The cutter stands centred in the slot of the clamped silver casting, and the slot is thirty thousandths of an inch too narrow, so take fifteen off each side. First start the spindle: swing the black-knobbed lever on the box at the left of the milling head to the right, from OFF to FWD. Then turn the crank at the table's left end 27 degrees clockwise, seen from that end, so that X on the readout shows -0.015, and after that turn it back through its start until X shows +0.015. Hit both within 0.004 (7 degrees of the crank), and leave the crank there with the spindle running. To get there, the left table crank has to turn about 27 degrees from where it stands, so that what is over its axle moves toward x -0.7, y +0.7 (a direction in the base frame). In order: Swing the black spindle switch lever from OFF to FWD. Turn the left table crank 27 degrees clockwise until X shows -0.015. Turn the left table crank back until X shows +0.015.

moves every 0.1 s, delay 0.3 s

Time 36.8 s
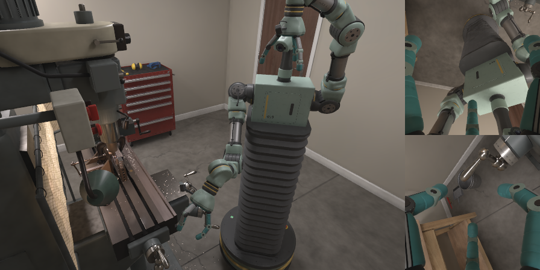C530 R485682395449567446545575549079t500453646i541524647m459524646e537676485 L574552472500600500403500523142t500582647i571459647m429459647e633526493

hold
hold
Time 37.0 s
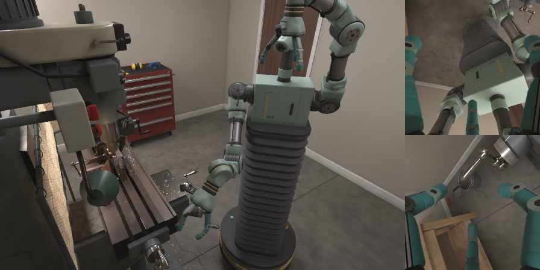C530 R485682395449566446545575549079t500453646i541524647m459524646e537676485 L574552472500600500403500523142t500582647i571459647m429459647e633526493

hold
hold
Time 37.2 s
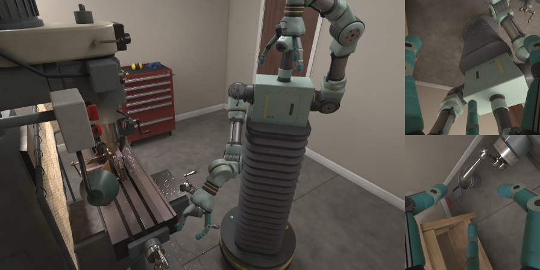C530 R485682395449566446545575549079t500453646i541524647m459524646e537676485 L574552472500600500403500523142t500582647i571459647m429459647e633526493

hold
hold
